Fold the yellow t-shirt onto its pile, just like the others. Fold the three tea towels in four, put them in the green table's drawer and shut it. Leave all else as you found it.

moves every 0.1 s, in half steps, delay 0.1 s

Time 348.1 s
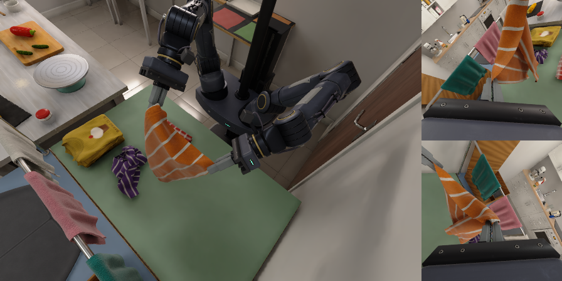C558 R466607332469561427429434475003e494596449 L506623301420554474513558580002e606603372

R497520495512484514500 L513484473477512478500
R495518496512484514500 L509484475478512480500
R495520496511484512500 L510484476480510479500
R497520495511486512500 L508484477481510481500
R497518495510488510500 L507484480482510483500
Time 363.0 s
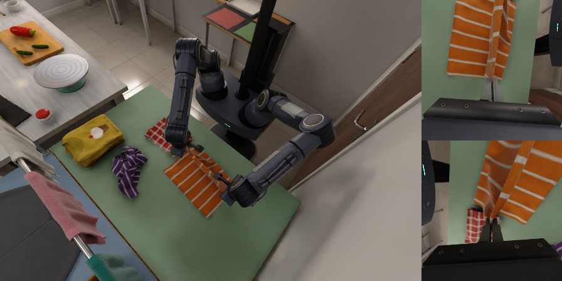C558 R479707360505596528470528409003e485621416 L529707315495593537564474573002e591631340

R464542476504500495500 L462540473503500496500
R467540477504500495500 L466540475503500496500
R467540477 L467540477503500496500
R471538479504500498500 L471536479503500496500
R472538481 L472536481503500496500
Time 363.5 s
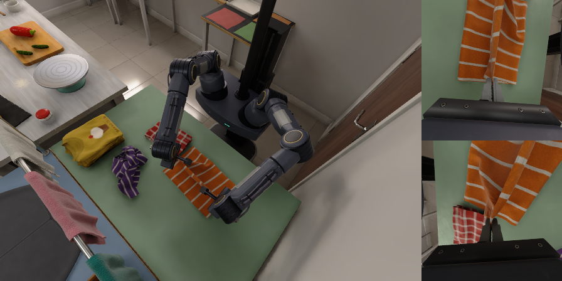C558 R470717353509594532471533410003e481636408 L520717308498592540563470572002e579643334

R475538484502500499500 L474538482
R479536486 L477538483
R482536487 L481536485
R482536487 L482536487
R482536487 L480536488
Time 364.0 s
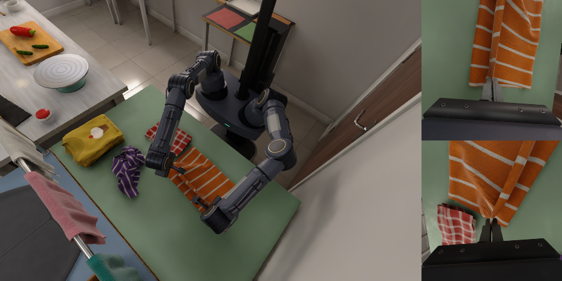C558 R465727349509594532471534411003e479650403 L514727303499591540562469572002e570653332

R484534491 L483532489
R489522497 L490520494
hold
hold
hold
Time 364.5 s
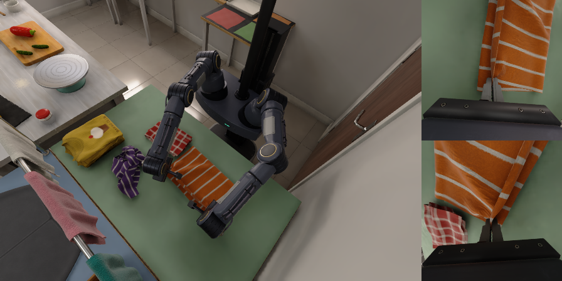C558 R463732347509594532471534410003e478656401 L512732301499592540562469572002e566658331

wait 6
R498500501496500502500 L504498498499500503500
R497500499493500504508 L505500493494500506510
R495500498492500507500 L504498491492500507509
R492498498492500507519 L499496494492500507520
R490500499492500507500 L496498493492500507500
